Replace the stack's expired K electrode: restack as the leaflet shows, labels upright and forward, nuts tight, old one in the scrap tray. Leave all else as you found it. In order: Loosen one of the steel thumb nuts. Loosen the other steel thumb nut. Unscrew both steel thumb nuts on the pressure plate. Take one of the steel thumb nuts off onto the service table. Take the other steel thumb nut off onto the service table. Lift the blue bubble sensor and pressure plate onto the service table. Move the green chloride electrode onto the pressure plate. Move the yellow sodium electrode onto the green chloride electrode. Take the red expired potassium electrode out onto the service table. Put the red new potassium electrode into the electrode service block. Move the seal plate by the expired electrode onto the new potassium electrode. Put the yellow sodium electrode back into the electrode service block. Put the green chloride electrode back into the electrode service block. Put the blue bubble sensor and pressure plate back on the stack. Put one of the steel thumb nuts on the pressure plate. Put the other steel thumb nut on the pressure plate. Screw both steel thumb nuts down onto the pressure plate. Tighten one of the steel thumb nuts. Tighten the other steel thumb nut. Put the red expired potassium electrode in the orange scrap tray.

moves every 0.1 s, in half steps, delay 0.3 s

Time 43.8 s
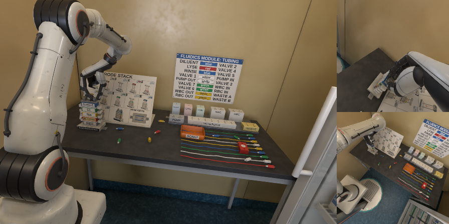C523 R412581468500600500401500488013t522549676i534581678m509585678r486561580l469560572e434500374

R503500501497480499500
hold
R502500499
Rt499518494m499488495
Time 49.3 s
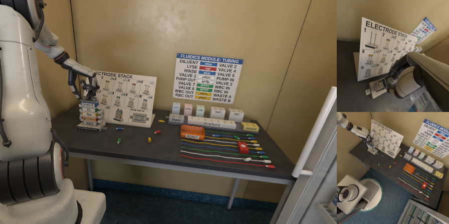C523 R399582470501600499580500560025t521542676i534589678m509588678r486557594l470556584e417492355

Rt500499500i500496500m500501499
R501500497501498502500t499500500i499500500m500498499
R501500497501486502500t500508498i499497499m499494499r500500499l500500499
R502498496500472500500t501515496i499494498m499491497r500500496l500500496
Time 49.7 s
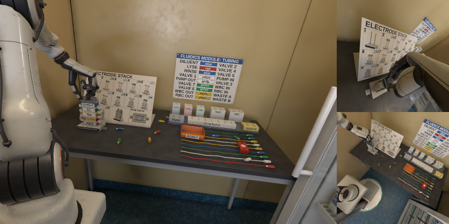C523 R399582470501600499580500560019t522545677i534584678m509585678r486557594l470556584e417492355

R502498496500458500500t502518495i499492497m499490496l501501496
R501498497500446500500t501519495i498490497m500490496r500500496l501501496
R501496497501442502500t500520493i498490496r500500496l501501497
R503496498501442502500i498489496m500491496r500500496l501501497
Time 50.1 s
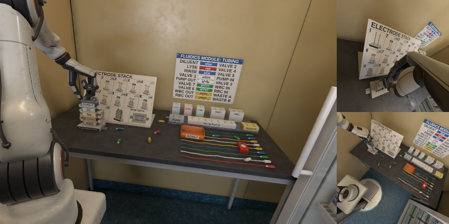C523 R399582470501600499570500571016t522547676i534584678m508583678r486557591l470556582e419491352

R501496497501444502500t498519494r500501496l500501497
R501496497502448503500t497518494r500501496l500501497
R502496499502454503500
R502494499501460502500t496518494r499501496l500501497
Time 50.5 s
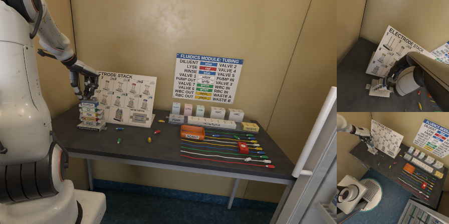C523 R400582470502600498534501594013t525548676i534584678m509581677r486557586l470557577e424489344

R501496497501464502500
R501496497501466502500
R501496497501468502500t495518494r500502499
R502496499501468502500
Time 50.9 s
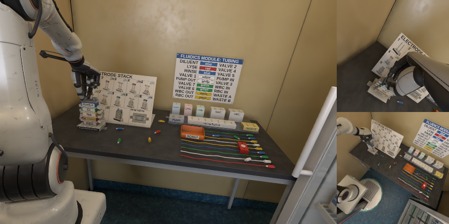C523 R400582470502600498501502600013t525548676i534584678m508581677r486558581l469559574e426488341

R502496499501468502500
R503496498499468503500r499502499
R502496496499468503500
R501496497500466500500
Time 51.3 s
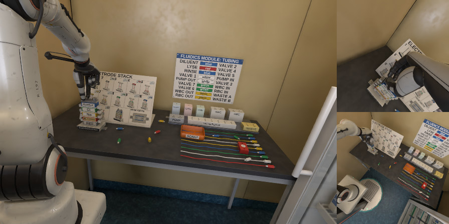C523 R400582470501600499476501597013t524548676i534584678m508581677r486560580l469559573e427488341

R501496497500464500500
R502498499499462503500
R503496498499458503500
R502498496498454501500
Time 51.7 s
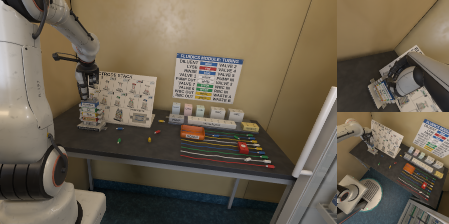C523 R399582470502600499453501588013t523549676i534584678m508581677r485561580l469559573e428489344

R502498496498450501500
R502498496498446501500t496517494
R502498496498444501500
R502498496498442501500
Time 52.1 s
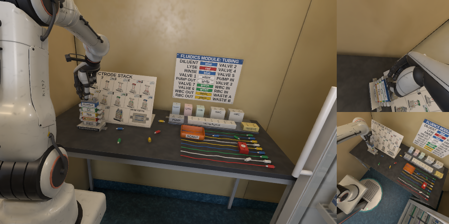C523 R399582470501600499427501568013t522549676i534584678m508582677r485561580l469559573e429490350

R503498498498440501500
R502498496497442499500
R502500496497442499500
R502500496496442500500
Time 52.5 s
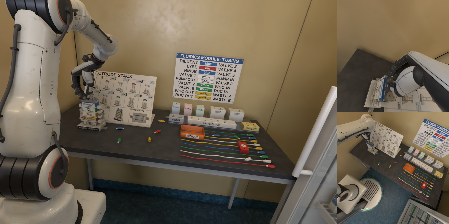C523 R399582470501600500405501531013t521549676i534584678m508582677r485561580l469559573e430494362

R502500496496442500500
R502500496497444499500
R502500496497452499500
R502500496497464499500
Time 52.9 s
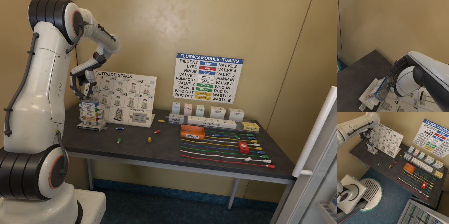C523 R399582470500600500401500487013t520549675i534583677m508583678r485561580l469559573e430500375

R502500496497482499500t501517495
hold
hold
R502498496500500500500
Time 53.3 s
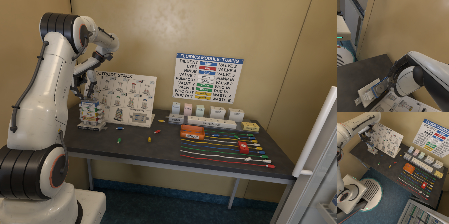C523 R399582470500600501410500456013t519548675i534583677m508582677r485561580l469559573e429507385

hold
hold
hold
Rt501516495i498492497m500491496
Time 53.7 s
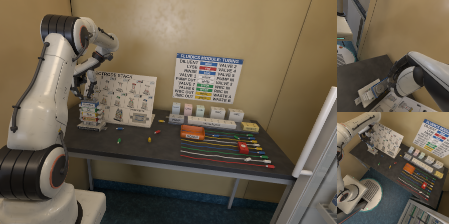C523 R399582470500600500410500456013t519548676i534583677m508582677r485561580l469559573e428508386

R502500496497500499500t500506498i499497499m500496498
Rt500499500i500501500m500501500
Rt500499500i500501500
R504496495t500499500i500502500m500502500
R503494498t500498500i500502500m500502500
R503484498t500496500i500505500m500505500r501500501l499500501
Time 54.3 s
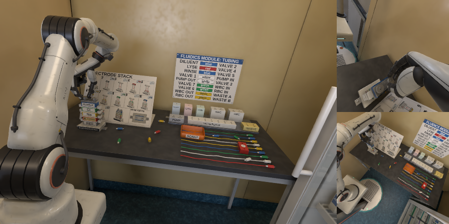C523 R399582470500600499411500455016t519546676i534584677m508583677r485561580l469559573e428509387

R502472499t501490500i500510500m500513499r501500504l500498505
R501468497t502491501i500511501m500514500r501497508l500498504
R501474497i500508501m500508501r500498505l501498507
R501484497t501497500r500497506l501499506
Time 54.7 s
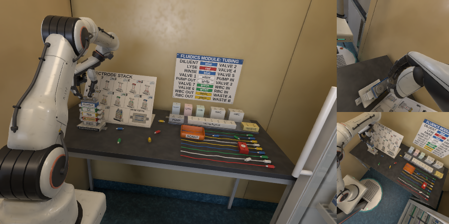C523 R400579470500600499411500455024t519543676i534588677m508588678r486561580l468559573e428509387

Rr500497505l501499506
Rt500499500i500501500
Rr499500503
Rl501500501
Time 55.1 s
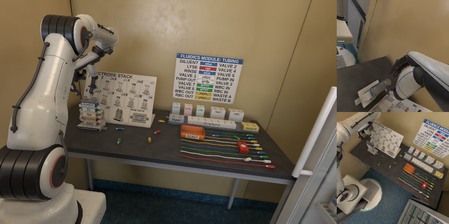C523 R399575470500600499410500456043t521535676i534598678m508599678r486557589l469556582e428508386

Rt500495501i500507501m500503500r500500503
Rt500480503i499524503m500515502r500496516l501497508
Rt500463502i497534502m499527503r497516557l501500536
Rt501460498i496539497m498535501r492564575l496533564
Rt501472496m498528499r496585556l488583552
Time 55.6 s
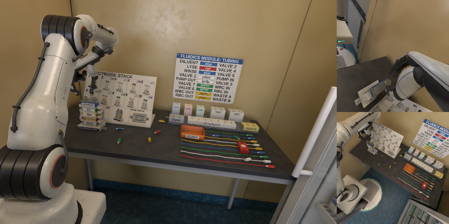C523 R399575470500600499410500456046t521533677i534601679m508600678r486556593l470556585e428508387

Rm498521497r499565518l490585519
Rr503528499l495552494
Ri500503499r501515497l500517493
R501498497500504500500t500506501i500499500m500499499r500501499l501496502
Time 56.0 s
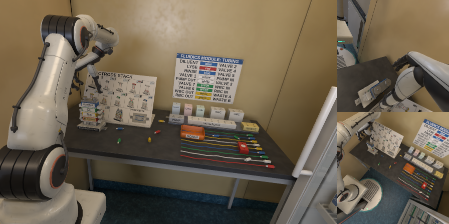C523 R399575470500600499410500455132t522489677i530645678m507638680r480614674l465593653e428508387

R500498493500520500500t500512501i500493500m500492499r500492499l501494503
R499498487501538502500t499515501i500490500m500489500r500488500
R497496481502552503500t499512500i500492499m500487500r500488500l500495502
R496494479502560503500t500512500i500491499m500487500r500489500l500494503
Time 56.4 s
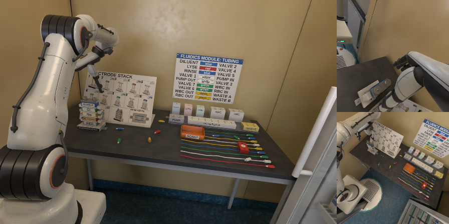C523 R399575470500600499410500457136t522487676i530645678m506648678r482646673l460643648e428508386

R498494478502562503500t500505500i500489500m500488500r500495500
R497496476502564503500t500505500i500495500m500495500r500496500l500493503
R497496476502564503500t500501500m500500501l500494502
R495496477502564503500t500508500i500497500m500499500
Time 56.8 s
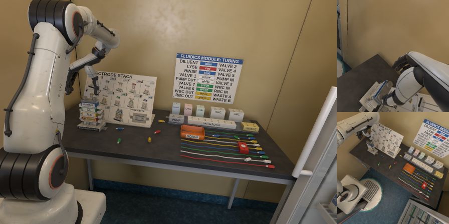C523 R398575467499600498400499491106t521504677i530632678m506632678r482629673l461635652e430499373

R495496477502564503500t500501500i500498500m500497500
R495496477502564503500t500505500i500496500
R495494477502564503500t500497500i500499500
R495496477499562503500
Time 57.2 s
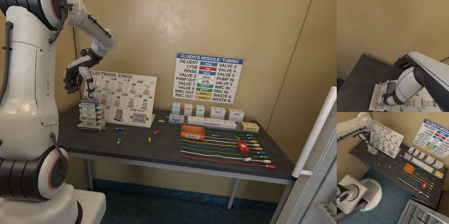C523 R397575462497600498408498538095t521510677i530626678m506627678r482625673l461627655e430491354

R496496479499556503500i500501500
R495496482501552502500
R495496482500548500500
R494496483498544501500
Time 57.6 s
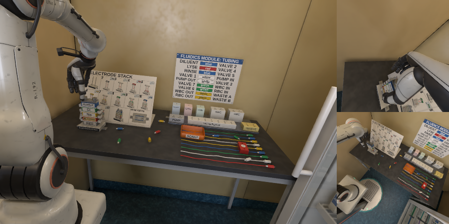C523 R396575458495600498436498577092t521510677i530623678m506624678r482625673l461627655e429488336

R495498484498542501500
R496498486498542501500
R496496486498542501500
R495498484498542501500
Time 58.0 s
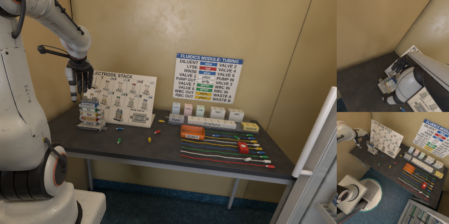C523 R395575454493600499469499595093t521509677i530624678m506624678r482625673l461627655e430488326

R495498484497544502500
R495498484494548502500
R497498483494550502500
R498500485496546500500
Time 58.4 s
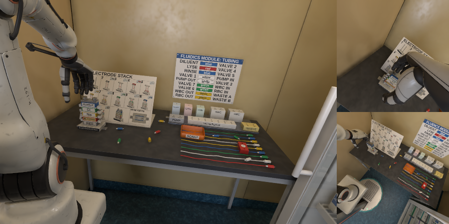C523 R394575451491600500501500600093t521509677i530624678m506624678r482625673l461627655e431488321

R497500488497536499500
R498498494497520499500
hold
R502500499
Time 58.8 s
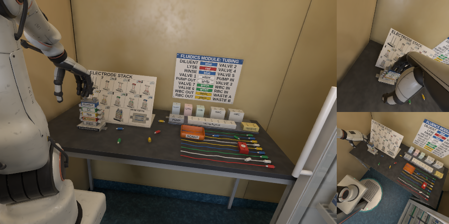C523 R393575448489599501536503593093t521509677i530624678m506624678r482625673l461627655e432488322

hold
Rt500496500i500507500m500488500r500513500l500509497
Rm499489502r501514499l500516493
Rm498492503r501513499l500515493
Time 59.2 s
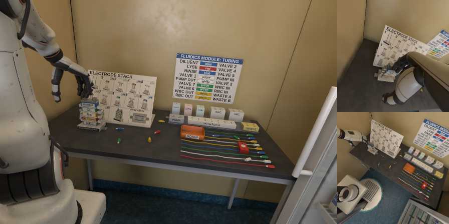C523 R393575447489599501544504590093t521509677i530624678m506624678r482625673l461627655e432488323

Rm499491503r500508500
Rm500491503r500506501l499508496
Rm500490501r500505501
Rm500488500r500506500
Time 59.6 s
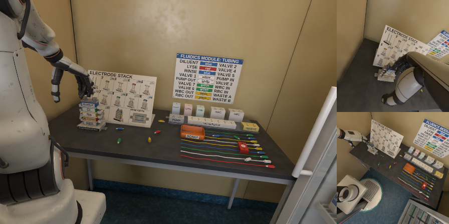C523 R393575447490599500544504590095t521506677i530630678m504613680r483639672l461640650e432488323

Rm501487499
Rm501487498
Rm501486497
Rm501486497
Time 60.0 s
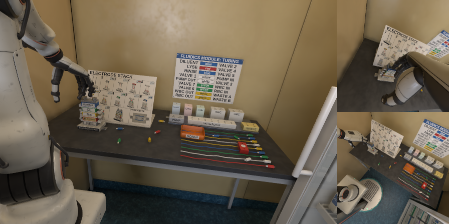C523 R393575447490599500544504590089t521505677i530631678m504600682r483647673l460647646e432488323

hold
hold
R503510498500502500500m500499499
R502520496
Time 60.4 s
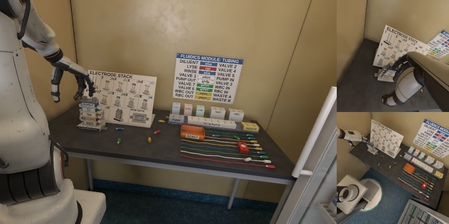C523 R393575447490599500544504590080t521505677i530631678m506582679r483650673l460647646e432488323

R502526496
R503524498
R506516498
R511506502
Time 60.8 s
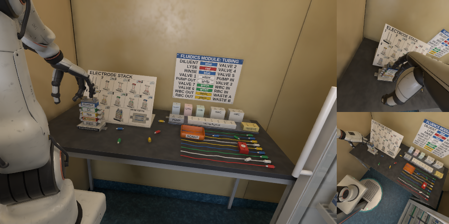C523 R393577447490599500545504589077t521505677i530631678m506577678r483650673l460647646e432488324

R527500513
R540500526
R530500540
R511500547
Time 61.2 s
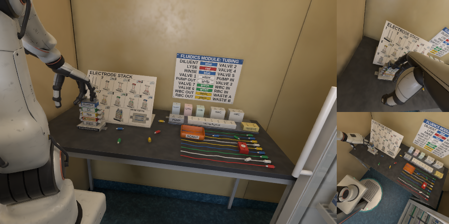C523 R394581447490599500545504589077t521505677i530631678m506577678r483650673l460647646e431488324

R484498534
R466498517
R459498502
R458498493i503496501r504496501
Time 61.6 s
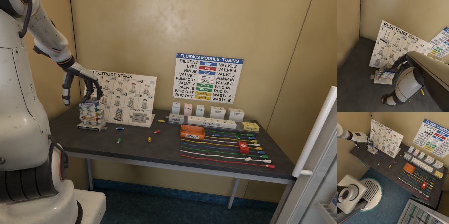C523 R400581455489599500545505589077t521505677i530631678m506577678r482650673l460647646e429488329

R464498478i505489502r506489503
R477498460i504481502r506482505
R501498450i501481502r501481504
R529498456i496487500r497491502
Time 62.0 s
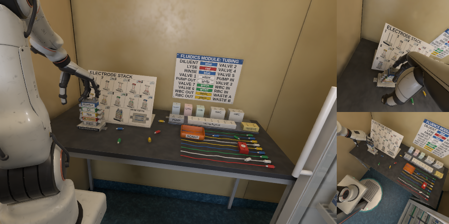C523 R394581458490599500546504589081t521505677i529638677m506577678r481658670l460647646e427488334

R545498481i497505500r496505499
R551498506i498511499r497510498
R535500532i499511499r499509498
R512500545r499505499
